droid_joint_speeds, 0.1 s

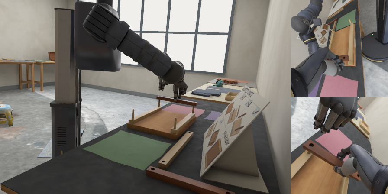R joints 60 -7 -80 74 46 -58 19, 476 233 914, 0 0 -100, 48 88 0, 23, tips 16 25 124, 24 63 126, 7 63 126, -10 43 56, -22 42 51. L joints 54 83 -70 109 118 -63 -76, 388 329 962, 0 0 -100, -1 100 0, 0, tips 14 -42 122, 24 -49 125, 6 -50 125, -10 -42 60, -21 -40 55. Torso joints 761. Base. Camera 185 -1035 1160, 8 98 -19, 100 -6 8

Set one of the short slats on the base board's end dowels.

[0.07, 0.00, -0.15, -0.06, 0.07, 0.13, 0.07, 0.92, 0.000, 0.000, 0.000, 0.000, 0.000, 0.000, 0.000, 0.000, 0.000, 0.000, 0.000, 0.000, 0.000, 0.000, 0.000, 0.00, 0.00, 0.00, 0.00, 0.00, 0.00, 0.00, 1.00, 0.000, 0.000, 0.000, 0.000, 0.000, 0.000, 0.000, 0.000, 0.000, 0.000, 0.000, 0.000, 0.000, 0.000, 0.000, 0.000, 0.000, 0.000, 0.00]
